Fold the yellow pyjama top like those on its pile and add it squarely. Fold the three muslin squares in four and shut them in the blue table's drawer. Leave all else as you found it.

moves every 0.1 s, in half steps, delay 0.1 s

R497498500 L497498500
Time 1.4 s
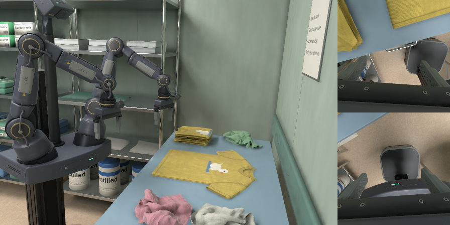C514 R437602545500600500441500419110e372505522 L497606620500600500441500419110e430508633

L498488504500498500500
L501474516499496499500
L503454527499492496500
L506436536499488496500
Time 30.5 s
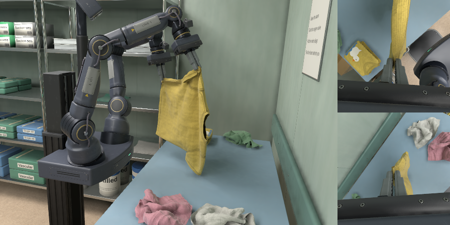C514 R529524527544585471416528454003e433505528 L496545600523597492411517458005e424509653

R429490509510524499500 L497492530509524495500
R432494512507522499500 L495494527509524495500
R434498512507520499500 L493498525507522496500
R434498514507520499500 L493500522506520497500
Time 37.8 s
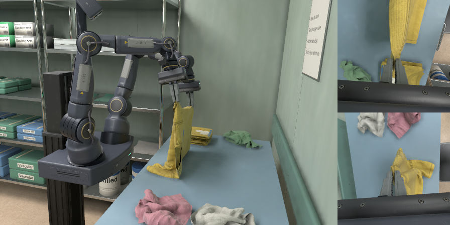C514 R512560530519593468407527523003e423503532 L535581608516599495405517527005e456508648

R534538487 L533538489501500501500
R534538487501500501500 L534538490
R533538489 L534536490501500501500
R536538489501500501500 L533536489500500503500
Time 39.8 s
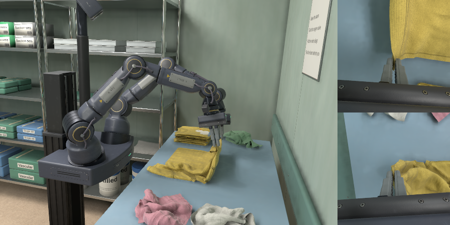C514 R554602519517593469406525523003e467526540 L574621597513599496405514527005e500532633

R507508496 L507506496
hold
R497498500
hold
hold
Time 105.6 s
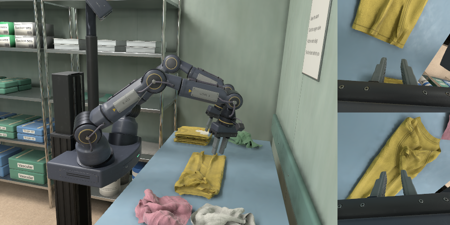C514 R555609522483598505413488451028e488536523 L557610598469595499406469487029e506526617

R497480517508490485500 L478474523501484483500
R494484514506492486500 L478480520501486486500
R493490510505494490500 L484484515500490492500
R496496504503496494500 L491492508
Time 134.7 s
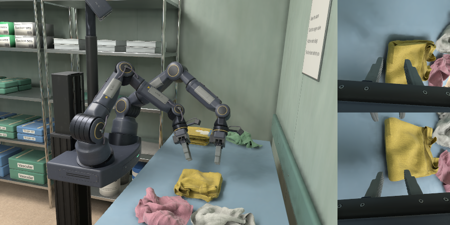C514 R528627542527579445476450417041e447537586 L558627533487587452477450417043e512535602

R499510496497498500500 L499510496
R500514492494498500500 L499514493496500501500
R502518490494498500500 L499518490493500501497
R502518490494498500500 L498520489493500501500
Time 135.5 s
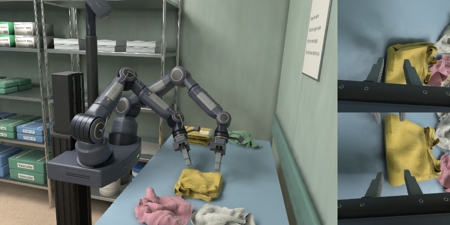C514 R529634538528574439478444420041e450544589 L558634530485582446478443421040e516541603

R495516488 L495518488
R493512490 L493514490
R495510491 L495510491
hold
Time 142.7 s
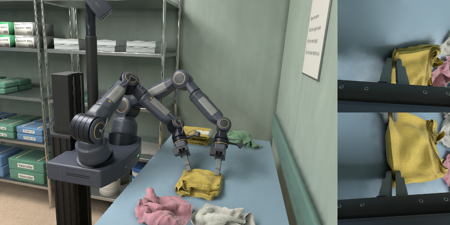C514 R529640539528573438478442421006e452550592 L558640530484581444478442422008e519545604

R498476491509500498500 L497478494510500496500
R495460486514500495500 L496460487513500496500
R494446484517500495500 L495446483516500496500
R492440483517500495500 L494438481519500494500
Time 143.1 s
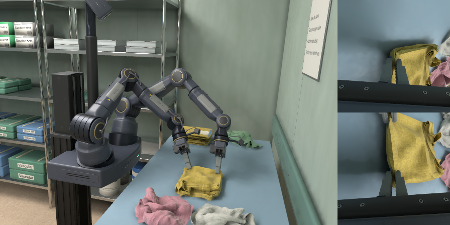C514 R529635538530576443477447418006e451543588 L558636529486585449477447418007e516542600

R494442484517500495500 L492440483519500494500
R492440486517500495500 L492442486517500495500
R491440487517500495500 L492442488517500495500
R488438487516500494500 L489438488517500495500
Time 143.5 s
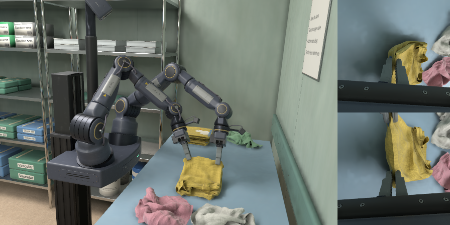C514 R528622535532582453476460412006e447528577 L557623526489591461476459412007e508535593

R488440487514500495500 L488438487517500495500
R489440488516500496500 L488440487517500495500
R489440488517500495500 L488440487516500496500
R489440488517500495500 L488442490514500495500
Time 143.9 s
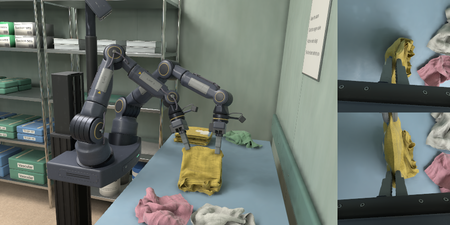C514 R526609532536586464475472407006e440516564 L555609523492596473474472408007e502531587

R490442493516500496500 L489444494516502494500
R492442494514500495500 L492444497517500495500
R492444497514498495500 L493444498516496496500
R491444502511490498500 L494446511513488496500
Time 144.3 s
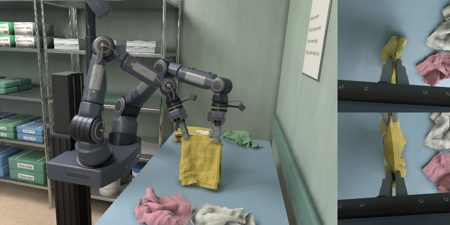C514 R524595530539589476474486404006e430507548 L553596521496599486474485405007e497530581

R490444507510482499500e465482442 L493444525510482499500
R485444516509478498500e463484442 L491444541508478500500
R484446523507476499500e463488442 L488446549509478498500
R480448529507476499500e467492444 L484448556509476498500
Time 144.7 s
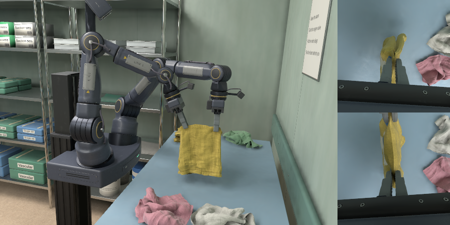C514 R522584531542590487485493401006e424504538 L552585526498600492485492401007e494527582

R479454533507476499500 L482452560507476499500
R482462536507478499500 L482462560508478500500
R483470535507478499500 L482470560508476500500
R482478533506476500500 L481476559504476499500
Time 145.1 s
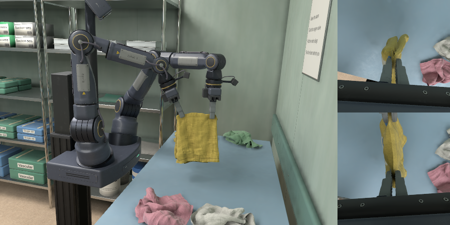C514 R518575538544590499503498400006e417502526 L549575538500600498502498400007e488519589

R483480535503472500500 L481478562501474499500
R483482538500472500500 L481482564500472500500
R484484539500474500500 L479484566500472500500
R484486539500474500500 L478484567500474500500
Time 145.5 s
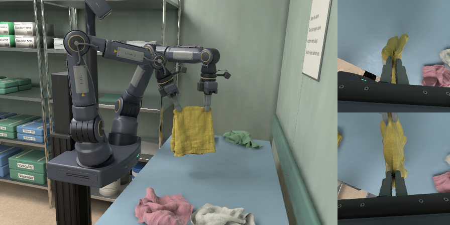C514 R515570545543590510522500402006e415503519 L545571551501600499522499402007e481512598

R483486540500472500500 L476484568500474500500
R484488542501472499500 L476486568501474501500
R486488543501474499500 L475488570501474501500
R487488545500474500500 L473490571501474499500
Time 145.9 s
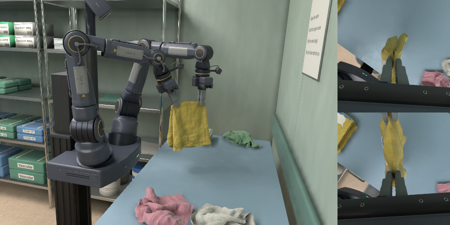C514 R511568554540590519541500409006e415503516 L540568566501600499541499409007e474507610

R485490546500472500500 L472490570501472499500
R484494545500472500500 L470492568500472500500
R486494543500474500500 L470492568500474500500
R485496546500474500500 L468494568500474500500
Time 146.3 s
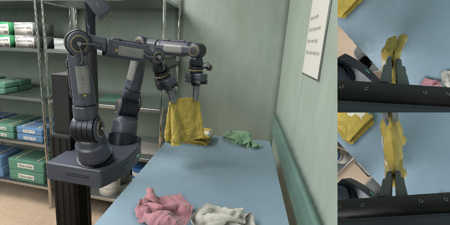C514 R509566564536590526559500419005e417503516 L534566581501600500558499419007e466505622

R484498545501474499500 L468496565500474500500
R483498543501474499500e505500517 L468498562500474500500
R483496543500476500500e505498520 L467498561501474501500
R483498546499476499500 L464498564501476501500
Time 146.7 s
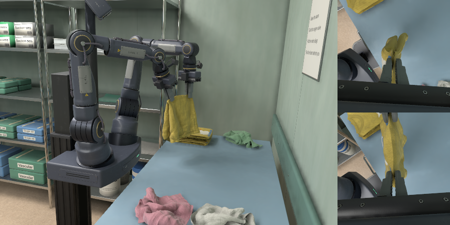C514 R506565573530589533573500432005e418502519 L527566595502600500573498432007e459505637

R483498546500476500500 L462496562501476499500
R483498546500476500500 L462498562501476499500
R483498546501474499500 L462498559500476500500
R483500546501474499500 L459498559500476500500e477534573
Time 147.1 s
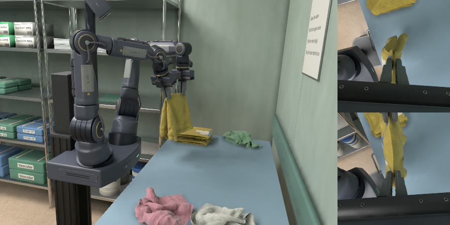C514 R502565584524590537584500446005e420502524 L520565609502600500584499446007e453509652

R481498545500476500500 L459496559501476501500e477538570
R481498547500476500500 L458498558501476501500
R481498545500476500500 L458498555500476500500
R484498536501480499500 L466498545500480500500
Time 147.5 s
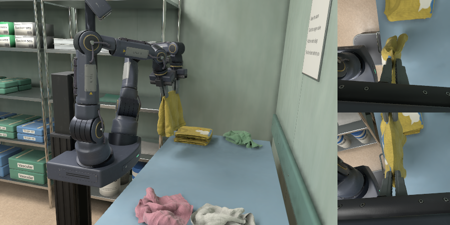C514 R499565594517590541593500463005e423502528 L511565622502600501592499462007e447517667

R489498526501486499500 L475498532501484501500
R494498511 L487498512
R496500501500498500500 L494498503
hold
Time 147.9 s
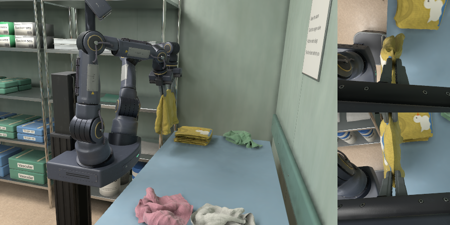C514 R496565600513589543596499473005e425503530 L506565630501600501596499473007e443522674

hold
hold
hold
hold
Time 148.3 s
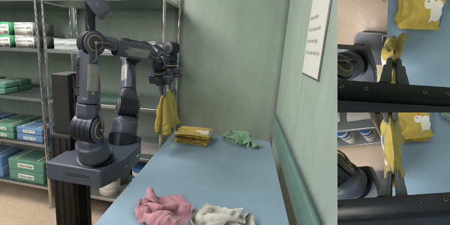C514 R496565600513589543596499473005e425503531 L506565630501600501596499473007e443522674

hold
hold
hold
hold
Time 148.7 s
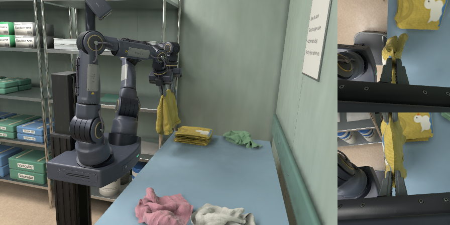C514 R496565600513589543596499473005e425503531 L506565630501600501596499472007e443522674

hold
hold
hold
hold
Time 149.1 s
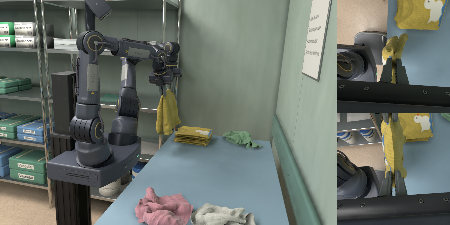C514 R496565600513589543596499473005e425503531 L506565630501600501596499472007e443522674

hold
hold
hold
hold
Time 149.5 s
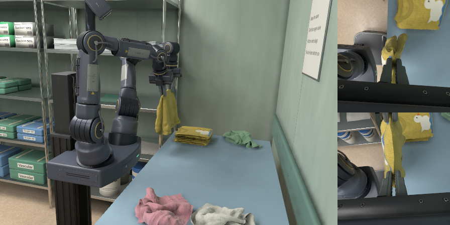C514 R496565600513589543596499473005e425503531 L506565630501600501596499472007e443522674

hold
hold
hold
B500501500
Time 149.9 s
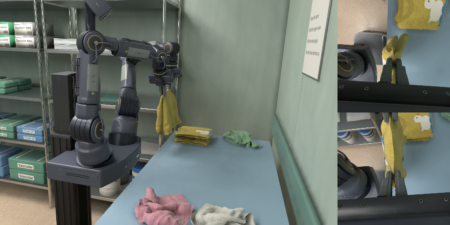C514 R496565600513589543596499473005e425503531 L506565630501600501596499472007e443522674

B500510500
R499498499 B500525500
B500537500
L501502510499498499500 B500539500
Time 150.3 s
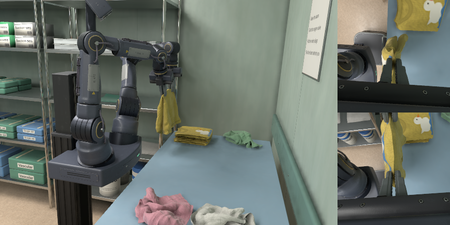C514 R497565603513589544596499473005e426503535 L506565633501600501596499472007e444522678

B500532500
B500516500
hold
hold
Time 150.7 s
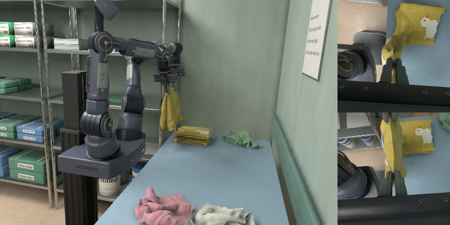C514 R501565618513590542596499473005e430503547 L511565648502600500596498473007e447522691

hold
hold
hold
hold
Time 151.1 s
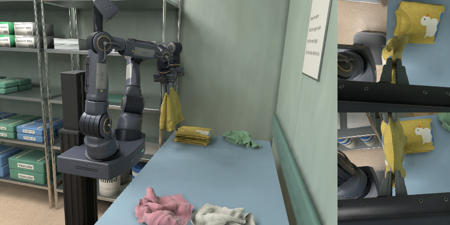C514 R501565617513589543596499473005e430503547 L510565647502600501596498473007e447522691

hold
hold
hold
hold
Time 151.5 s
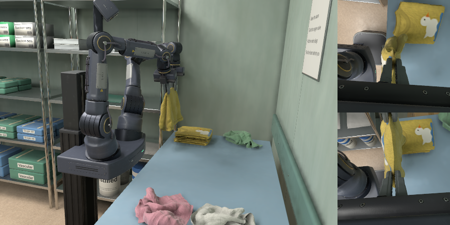C514 R501565617513589543596499473005e430503548 L510565647502600501596498473007e447522691

hold
hold
hold
hold
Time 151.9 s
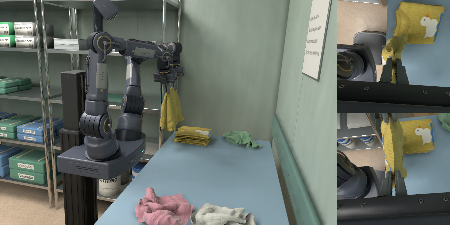C514 R501565617513589543596499473005e430503548 L510565647502600501596498473007e447522691

hold
hold
hold
hold
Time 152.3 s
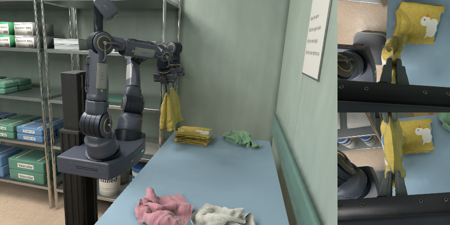C514 R501565617513589543596499473005e430503548 L510565647502600501596498473007e447522691

hold
hold
hold
hold
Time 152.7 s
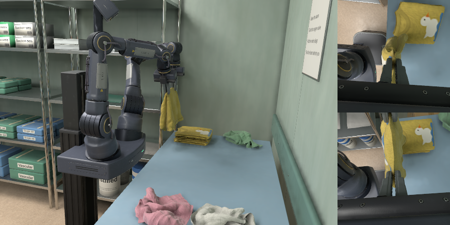C514 R501565617513589543596499473005e430503548 L510565647502600501596498473007e447522691

hold
hold
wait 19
R500498508 L500498508
R502498523503500500500 L502498523
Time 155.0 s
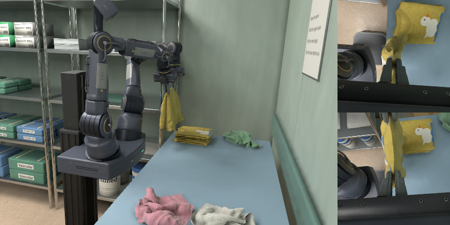C514 R501565617513589543596499473005e430503548 L510565647502600501596498473007e447522691

R504498537504500499500 L503498538
R507498546504498499500 L502496547499500501500
R505498550504498499500 L504496551
R504498551506500500500 L502498552e492516515
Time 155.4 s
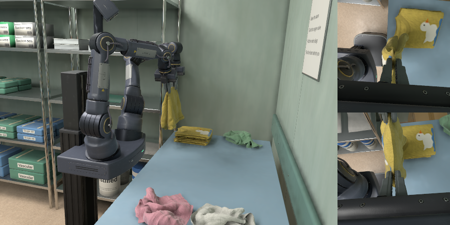C514 R503565626513588545596500473005e433504554 L511565656501600500596499473007e444525694

R504498551507500499500 L501498551501498501500
R502498550 L500498550e486504502
R500498550504500499500 L500500550e479498495
R498500551506500497500 L499502552500500500500e479500498
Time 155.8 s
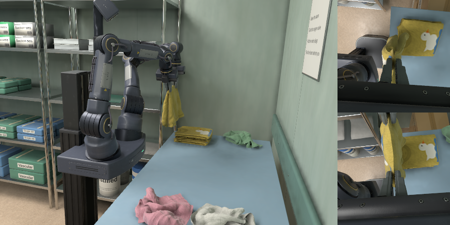C514 R503565638513587548596500473005e435506561 L512565667500600500596500473007e441526695

R498504551506500497500 L498504551e479500495
R497506549506500497500 L497506549e479496489
R496504539506500497500 L496504539
R495502530 L496502528
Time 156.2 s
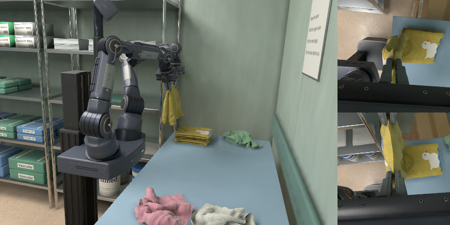C514 R503566648514585551596500473005e436507566 L511566678500600500596500473007e437526694

R497502514503498500500 L497502514
R497500503
hold
hold
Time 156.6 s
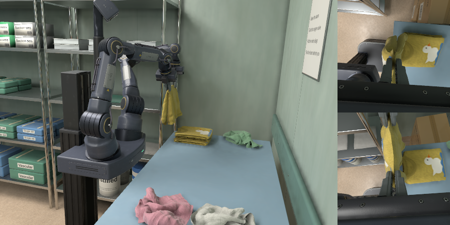C514 R503567652514584553596500473005e437508568 L511567682500600500596500473007e436527694

hold
hold
L500496497
hold
